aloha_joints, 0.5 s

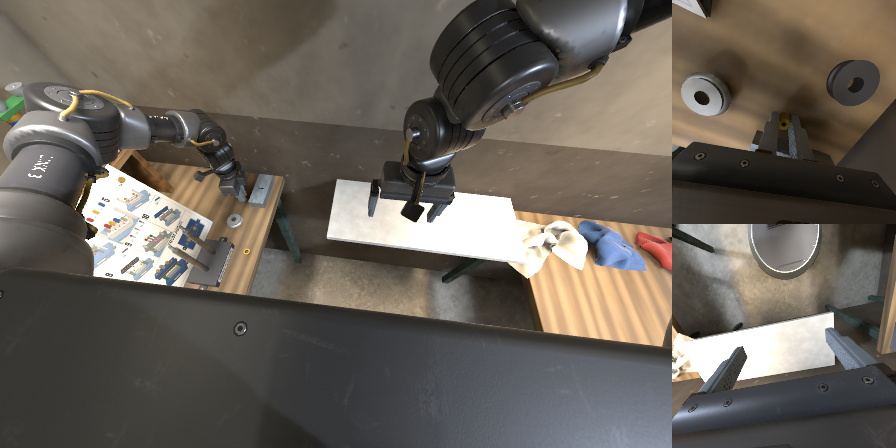R joints 121 11 -113 131 -58 13 -153, 375 -96 298, 0 0 -100, 0 100 0, 110. L joints 82 37 -125 70 -51 7 46, 561 402 20, 0 0 -100, 99 15 0, 15. Torso joints 872. Base. Camera 115 8 699, 48 6 -88, 12 -99 0
[1.437, 0.640, -2.176, 1.217, -0.888, 0.117, 0.806, 0.13, 2.118, 0.198, -1.965, 2.287, -1.017, 0.234, -2.665, 1.00, 0.872, 0.000, 0.000, 0.000]

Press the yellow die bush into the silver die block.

[1.520, 0.694, -2.156, 1.332, -0.961, 0.098, 0.834, 0.00, 2.119, 0.198, -1.965, 2.288, -1.017, 0.234, -2.663, 1.00, 0.872, 0.000, 0.000, 0.000]
